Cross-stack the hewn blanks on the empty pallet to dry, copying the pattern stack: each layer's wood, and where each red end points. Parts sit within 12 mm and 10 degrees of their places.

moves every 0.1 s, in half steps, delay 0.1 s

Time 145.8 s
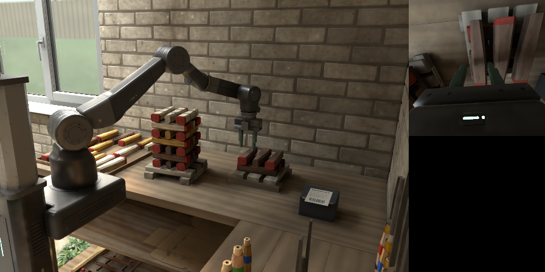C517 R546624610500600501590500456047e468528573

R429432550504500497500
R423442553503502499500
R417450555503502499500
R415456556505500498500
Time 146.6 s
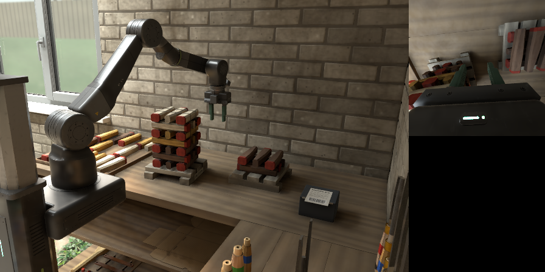C517 R513601633503600506589500455047e443506577

R401490547505500498500
R400494544
R398496544504500500500
R399496542505500498500
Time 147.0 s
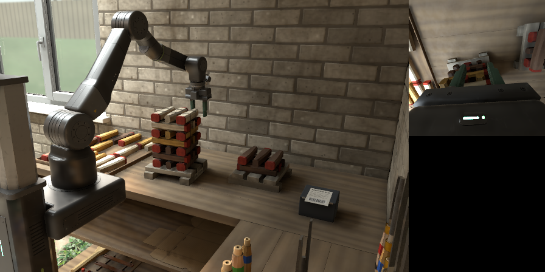C517 R491599644505599509589499455047e431500578

R398498539
R396500538504500500500
R396502538505500498500
R397502536505500498500
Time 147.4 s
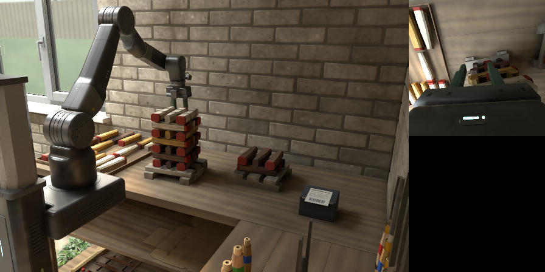C517 R469599653506599512589500455047e419496579

R397504536
R398510535503500499500
R398518535505500498500
R399524533505500498500
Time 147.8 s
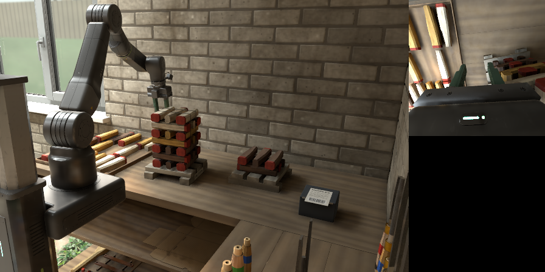C517 R446601662508599515589500454047e408495581

R402528532504500500500
R403532530504500500500
R404536528505500498500
R404536528504500497500
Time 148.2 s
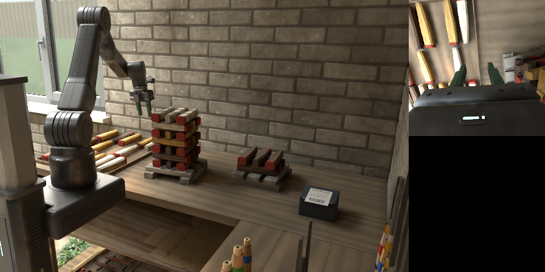C517 R424607669509598518589500454047e397497585

R404538531504500497500
R404538531505500498500
R405538529504500500500
R406538527504500500500
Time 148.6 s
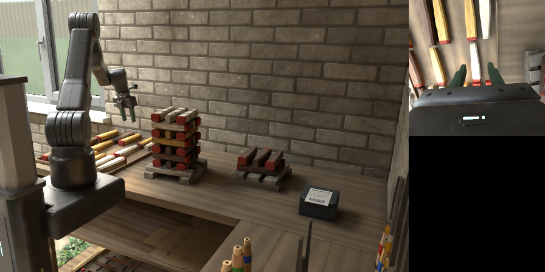C517 R403616676511597521589499454047e386502591

R405540529505500498500
R404538528505500498500
R404538528504500500500
R406538527504500500500
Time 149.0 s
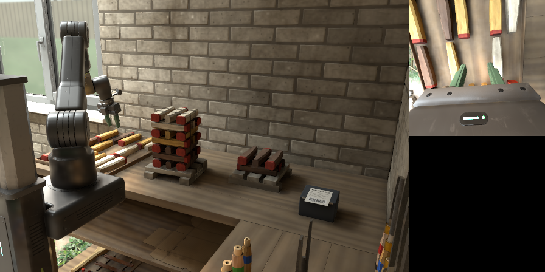C517 R381625683513596524589499454047e374510597

R407540530505500498500
R405540529
R405538529505500498500
R405538529
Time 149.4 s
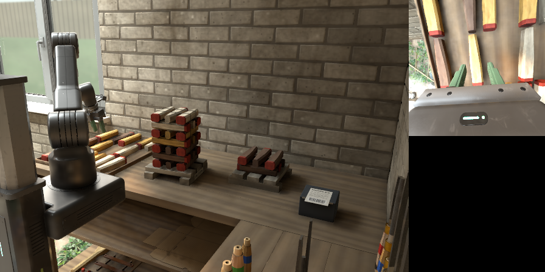C517 R360634690514596526589500454047e362521602

R408538528505500498500
R413536527
R433526518503500499500
R454516513503500499500
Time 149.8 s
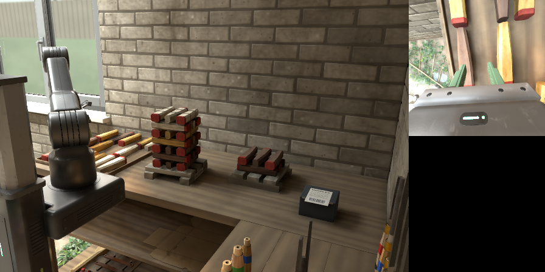C517 R340643696516594529588499453047e350535606

R477506506
hold
hold
R502498496
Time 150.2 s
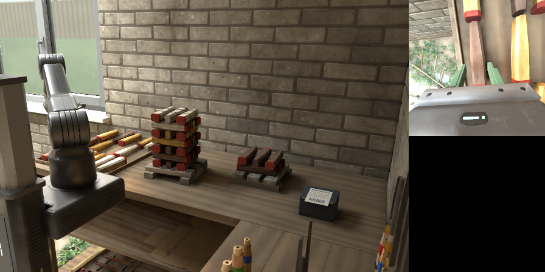C517 R334645699516594530588499453047e346541606

hold
hold
R502498496
R504498495
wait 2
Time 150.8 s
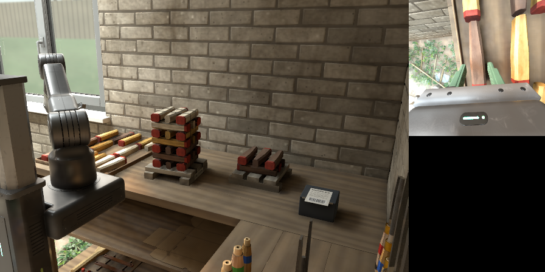C517 R334646698516594530588499453047e346540606

hold
R503514504
R505532507
R508542511
R508538511502500501500
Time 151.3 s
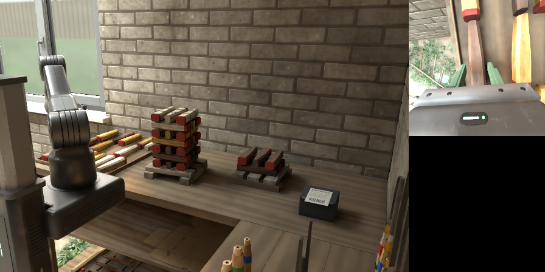C517 R335649699516594530588499453047e346543608

R507528508
R505516503
R502506501
hold
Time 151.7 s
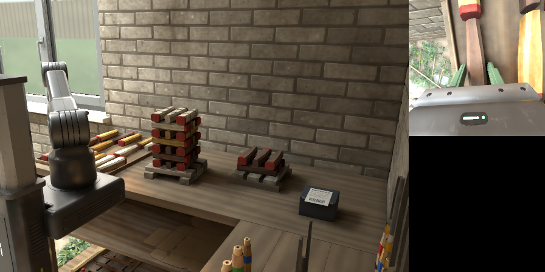C517 R336656701516594530588500453047e346549610

hold
R502498496500500500479
hold
R501496498
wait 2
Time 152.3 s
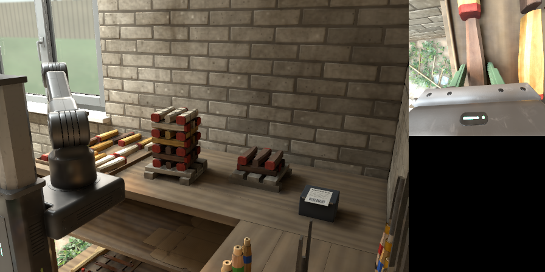C517 R336657701516594530588500453041e346549610

hold
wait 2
R501476498
R502454496
R507428495500502500500
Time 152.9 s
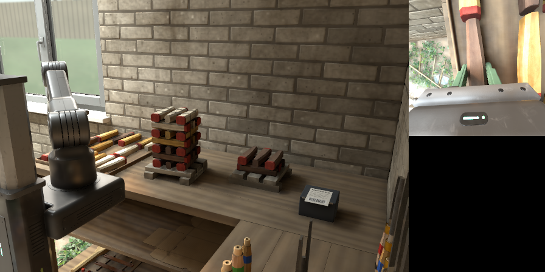C517 R336653702516594530588500453039e346548610

R517414493500506500500
R542414487500512500500
R567426477500518500500
R586440471500518500500
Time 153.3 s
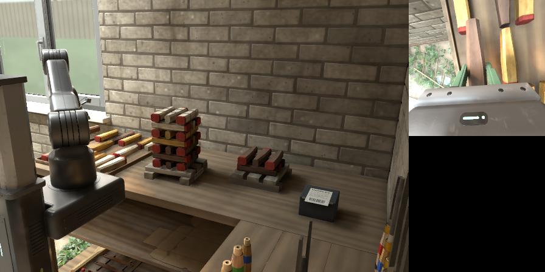C517 R342637700518594529585500448039e350536606

R596450469500518500500
R599458471500518500500
R600462469501520498500
R601466467501520498500
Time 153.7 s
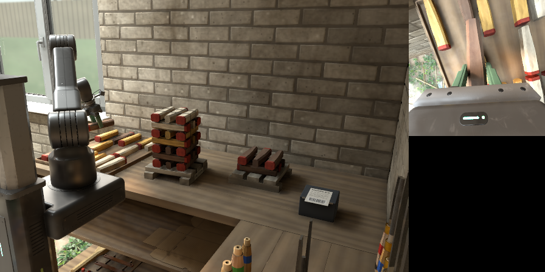C517 R363627694521594526577500436039e361522602

R601466467500518500500
R602466470498518499500
R600468469498518499500
R601468467500518500500
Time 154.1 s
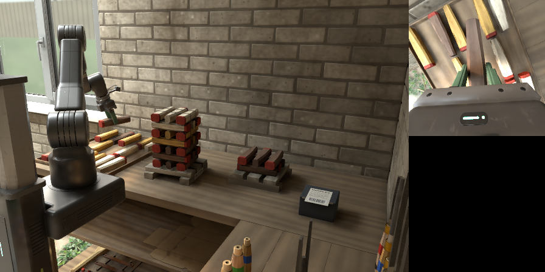C517 R385620687525594523567500426039e372513599

R601468467500518500500
R601468467501520498500
R601468467501520498500
R601468467500518500500
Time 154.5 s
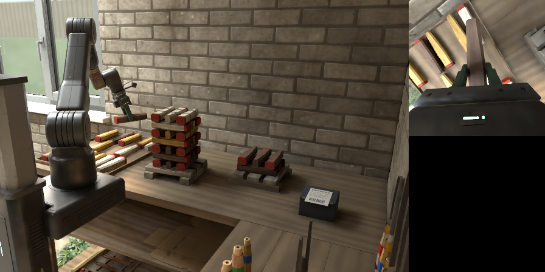C517 R408613681528594519556500417039e383506595

R602468470500518500500
R603470468500518500500
R601470467500518500500
R602470465499518497500
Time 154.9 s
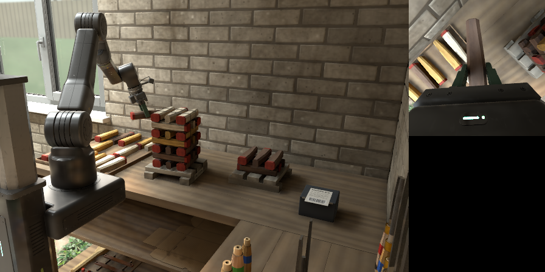C517 R433606673530594515542500409039e396501590

R601470467499520497500
R601472467500520500500
R601474467500518500500
R602476465500518500500
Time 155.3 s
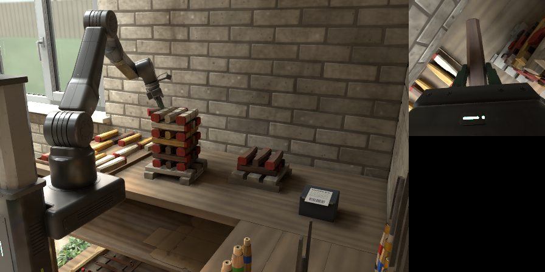C517 R453601667532594510530500405039e404500588

R603480464501518498500
R603486464501518498500
R602490461500518500500
R601494458500518500500
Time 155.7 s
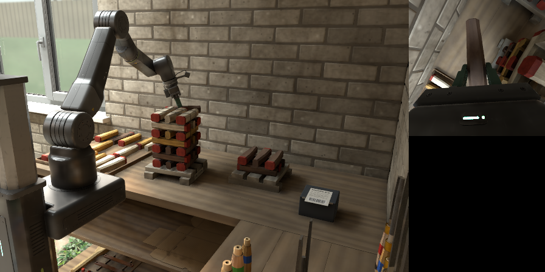C517 R475598660533594506517500401039e414500585

R598496455501518498500
R598498455501520498500
R598500455498520499500
R596506454498518499500
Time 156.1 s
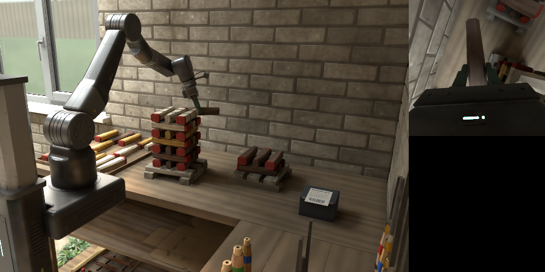C517 R497598651534594501502500400039e425502584

R594510453501518498500
R594516453501518498500
R594524455500518500500
R593532456500518500500
